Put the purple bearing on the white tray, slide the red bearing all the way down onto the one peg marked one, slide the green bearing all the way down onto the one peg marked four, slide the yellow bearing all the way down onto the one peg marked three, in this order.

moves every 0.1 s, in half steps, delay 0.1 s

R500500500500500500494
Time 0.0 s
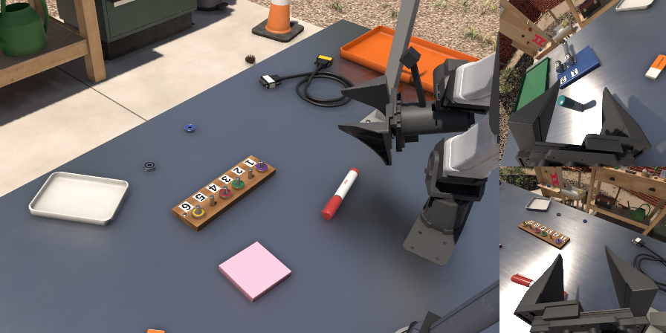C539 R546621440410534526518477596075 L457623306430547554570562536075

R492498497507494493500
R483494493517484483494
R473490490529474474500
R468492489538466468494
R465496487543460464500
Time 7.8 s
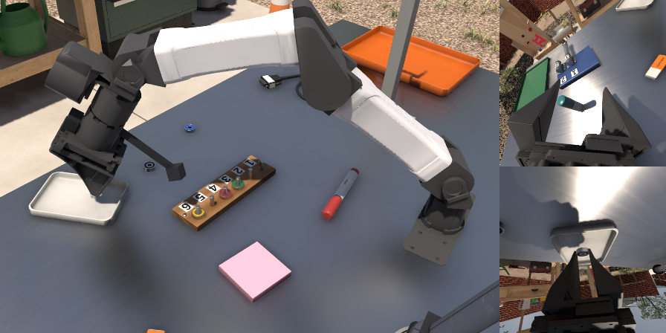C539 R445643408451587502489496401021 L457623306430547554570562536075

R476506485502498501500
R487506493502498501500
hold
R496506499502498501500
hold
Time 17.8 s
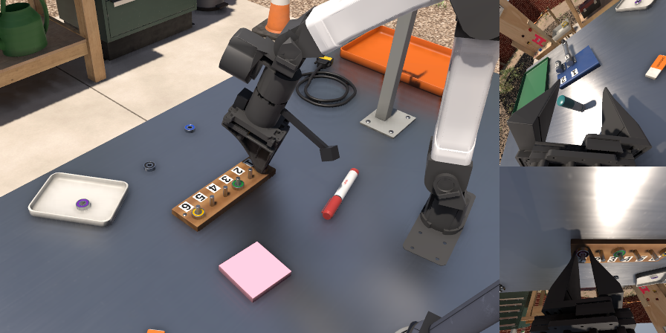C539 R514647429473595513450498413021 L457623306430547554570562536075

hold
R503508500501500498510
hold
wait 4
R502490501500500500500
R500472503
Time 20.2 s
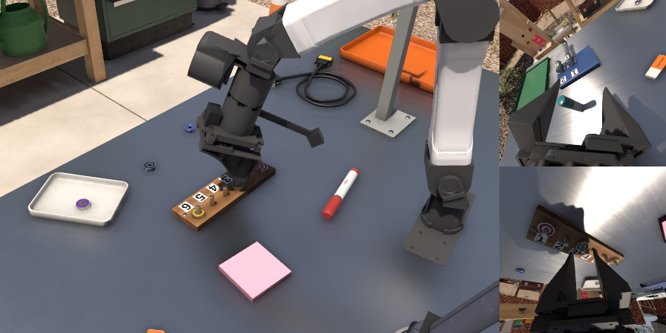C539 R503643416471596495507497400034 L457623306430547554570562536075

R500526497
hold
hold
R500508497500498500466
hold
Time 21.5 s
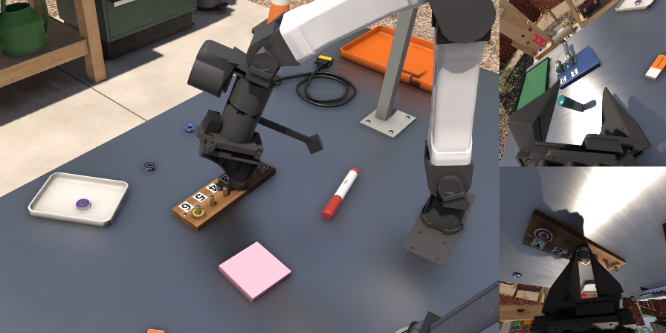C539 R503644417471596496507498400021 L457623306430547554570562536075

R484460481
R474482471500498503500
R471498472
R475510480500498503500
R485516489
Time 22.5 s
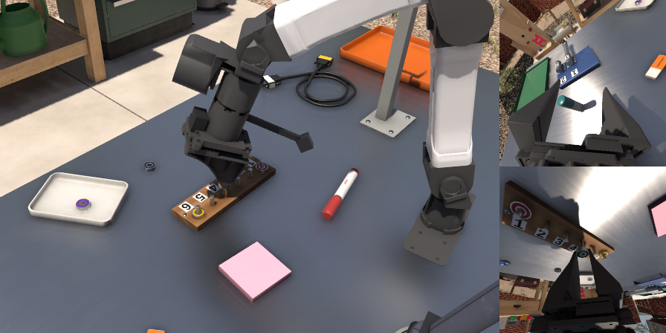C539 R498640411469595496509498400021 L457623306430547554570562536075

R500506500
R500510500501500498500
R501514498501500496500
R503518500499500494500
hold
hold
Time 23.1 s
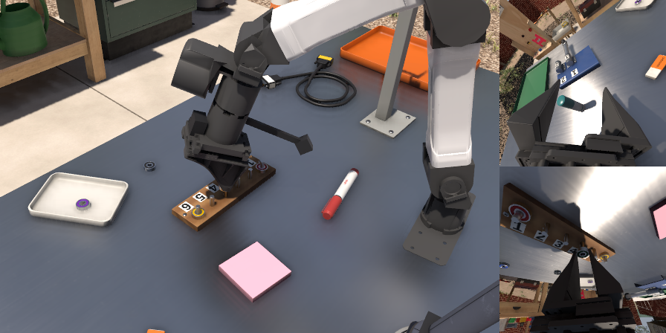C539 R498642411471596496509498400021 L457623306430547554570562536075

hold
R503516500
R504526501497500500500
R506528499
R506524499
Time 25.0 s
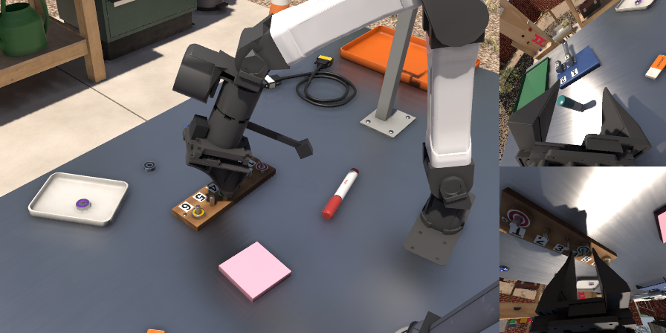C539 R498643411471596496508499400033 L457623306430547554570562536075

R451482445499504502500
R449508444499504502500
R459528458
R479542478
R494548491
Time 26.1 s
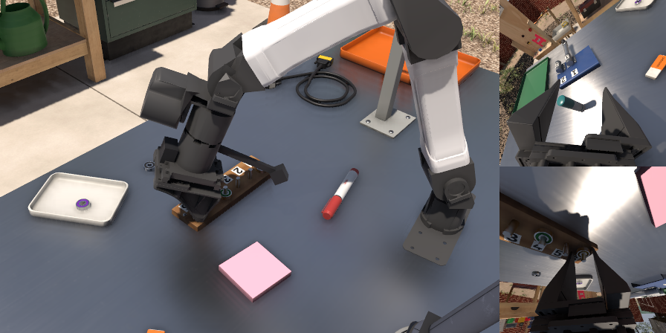C539 R487646399468595496506498400033 L457623306430547554570562536075

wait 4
R500514500
hold
hold
R500492500500500500500
R500470500500500503500
R502452501
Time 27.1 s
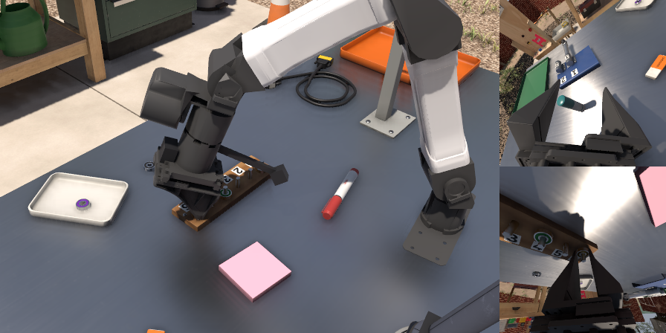C539 R488645399469595496505498400021 L457623306430547554570562536075

R509442511
R530448527500498500500
R551466549
R553482560
R548492557500500503500
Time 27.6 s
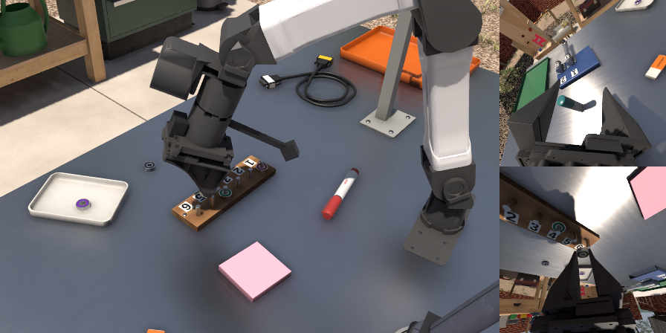C539 R492636404468595496506498400021 L457623306430547554570562536075

R543500546500498503500
R539504538
R528510530499498502500
R519512521
R511516513
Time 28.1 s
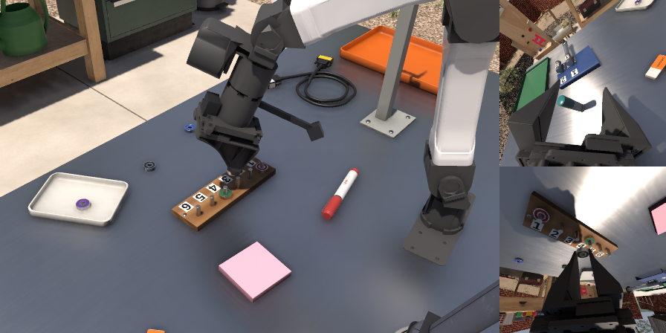C539 R502637416467594496507498400021 L457623306430547554570562536075

R504514505
R500508503500500500500
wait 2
R497498498499498502500
R494496498499498504500
R494496501
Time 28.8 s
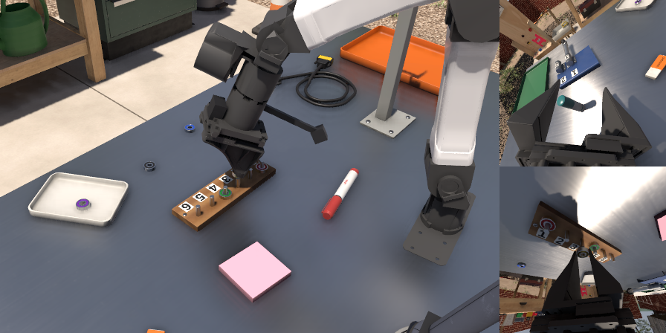C539 R504639417467594496507498400021 L457623306430547554570562536075

hold
hold
R502506501500500497500
R503516500499500494500
R506520499497500493500
R504518501499500494500
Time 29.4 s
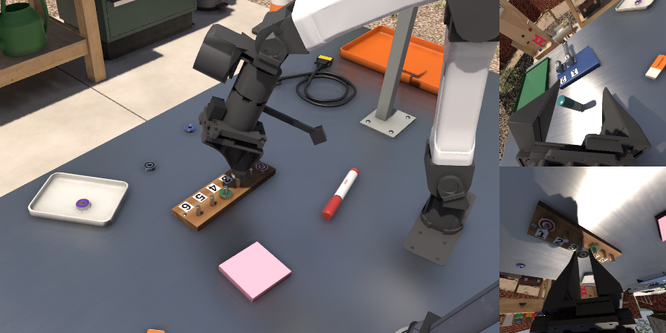C539 R504641417468595495507497400021 L457623306430547554570562536075

R503522500
R504528501501500498500
R504530498500500500500
R506526499
hold
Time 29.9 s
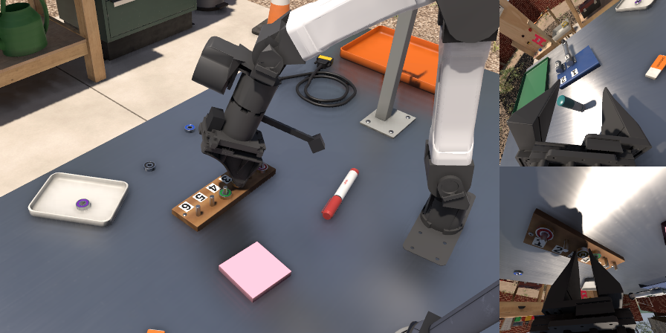C539 R504645417468595496507498400021 L457623306430547554570562536075

hold
hold
R506508499500500497512
hold
hold
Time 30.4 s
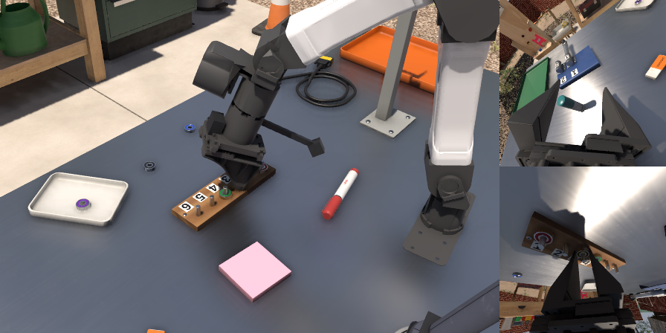C539 R503647417468595496507498400033 L457623306430547554570562536075

hold
R508508496
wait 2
R505490494498500499500
R501470496499500502500
R501446498
R502428501499500502540
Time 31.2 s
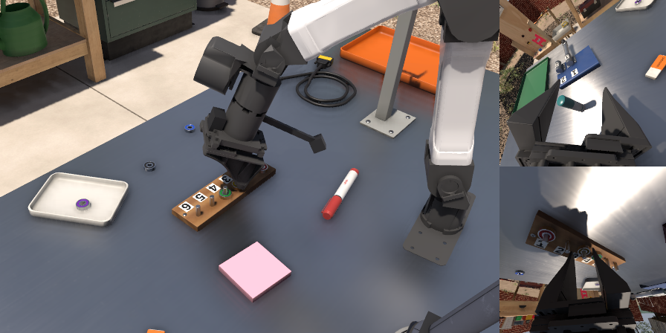C539 R504644417468595496507498400033 L457623306430547554570562536075

R514418505499498502540
R532416513499498502538
R560428526
R579444535498500499500
R586460538
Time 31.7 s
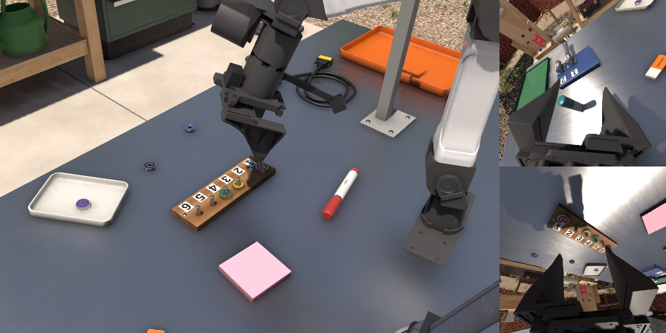C539 R514625422468595496507498400075 L457623306430547554570562536075

R589474537
R581488531497500500500
R567496526
R549500518
R532500511
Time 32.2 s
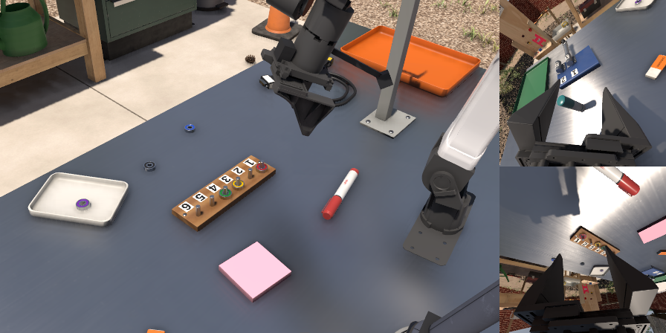C539 R531621430467594495507497400075 L457623306430547554570562536075

R518500503
hold
R506500499
hold
hold
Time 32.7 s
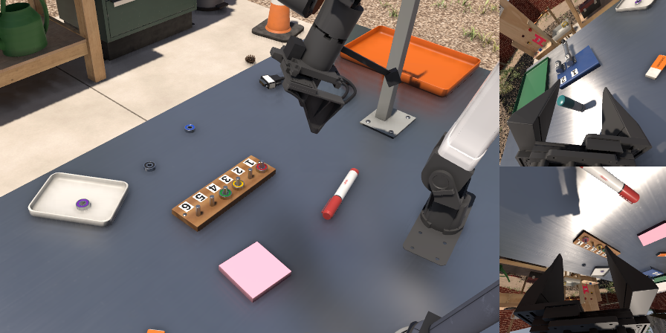C539 R533621431467594495507497400075 L457623306430547554570562536075

hold
hold
hold
hold
hold
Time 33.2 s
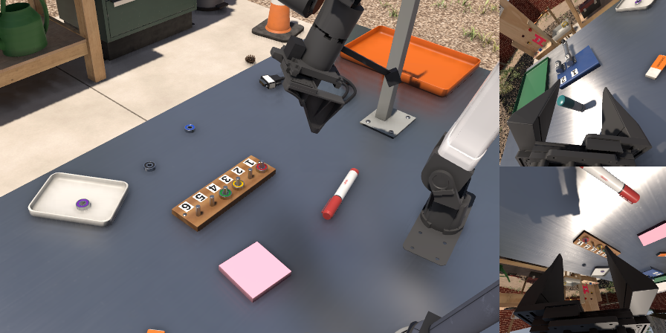C539 R533621431467594495507497400075 L457623306430547554570562536075

hold
hold
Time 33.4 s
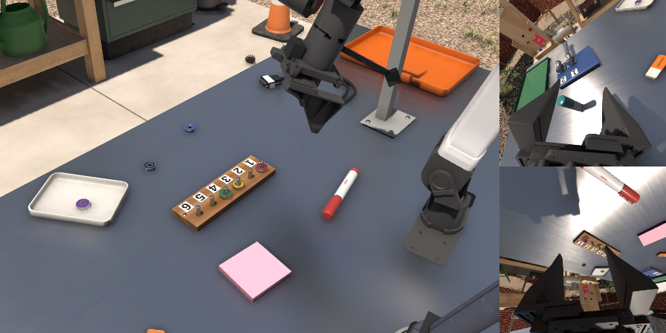C539 R533621431467594495507497400075 L457623306430547554570562536075

hold
hold
hold
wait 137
R502500497
done
